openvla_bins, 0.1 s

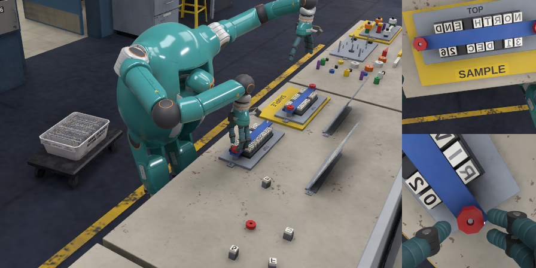R 130 34 1678, -6 86 51, 44 48 -76, 36, tips 0 -27 145, 12 26 146, -12 26 146. L 441 -354 2034, -4 86 50, -68 35 -65, 126, tips 0 75 145, 12 -74 147, -12 -74 147. Base. Camera 954, 4 -86 -51

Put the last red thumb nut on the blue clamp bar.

129 123 125 128 128 128 73 128 128 128 128 128 128 128 128 128 128 128 128 128 128 128 255 128 128 128 128 128 128 128 128 128 128 128 128
